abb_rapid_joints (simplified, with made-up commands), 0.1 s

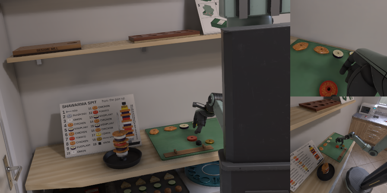R joints -12 2 110 13 -70 14, 575 188 943, 0 36 -93, 100 9 3, 38, tips 19 17 138, 20 95 140, 8 53 90, -13 48 79. Torso joints 748. Base. Camera -1034 226 1617, 95 13 -28, 11 -99 -9
MoveAbsJ [-11.6,1.9,109.5,13.1,-70.0,13.5], v10, fine, tool0;
g_MoveTo 37.7;
Set_thumb [19.4,17.3,138.2];
Set_index [20.0,95.5,139.5];
Set_middle [8.0,52.7,89.6];
Set_ring [-13.3,48.2,79.3];
Set_torso [748.3];
Set_base [0.0,0.0,0.0];

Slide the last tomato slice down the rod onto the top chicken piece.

MoveAbsJ [-11.8,1.8,109.2,12.8,-69.5,13.7], v20, fine, tool0;
g_MoveTo 37.8;
Set_thumb [18.8,17.3,138.2];
Set_middle [8.0,52.3,89.1];
Set_ring [-13.3,48.1,78.9];
Set_base [-0.2,-0.1,0.0];
